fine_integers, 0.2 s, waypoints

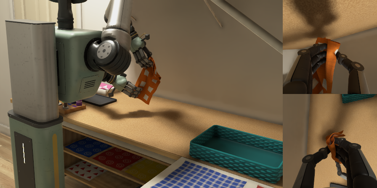R 523 -82 1063, 23 -53 -82, -97 -8 -22, 0, tips 0 -3 141, 23 13 147, 0 12 149, -23 14 147. L 504 -20 906, 74 -46 -48, 61 77 19, 19, tips 0 21 144, 23 -15 147, 0 -16 147, -23 -15 147. Base. Camera -809 -1030 1373, 77 57 -28, 60 -80 3
52337,-8164,106329,19943,-19533,8197,0,0,-328,14136,2303,1317,14655,0,1238,14940,-2303,1375,14685,50422,-1956,90622,7953,19253,-2042,1908,0,2123,14450,2303,-1540,14660,0,-1554,14664,-2303,-1535,14659,0,0,0

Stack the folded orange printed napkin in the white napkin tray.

52333,-8234,106360,19946,-19538,8195,0,0,76,13933,2303,1250,14653,0,547,14717,-2303,1256,14652,50415,-1974,90615,7948,19255,-2043,1090,0,1723,14450,2303,-1040,14660,0,-1054,14664,-2303,-1035,14659,2,12,-3
